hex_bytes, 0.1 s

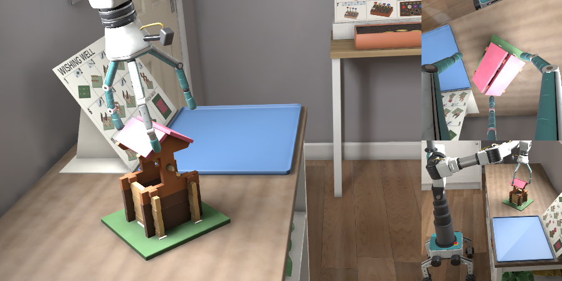R -140 376 1009, 15 98 12, -81 19 -56, 153, tips 0 -84 199, 71 42 200, -71 42 200. Base. Camera 1383, -4 38 92, 100 10 0

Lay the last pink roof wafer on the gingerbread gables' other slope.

80380A7D98008008001EF800800800800800800800800800800800800
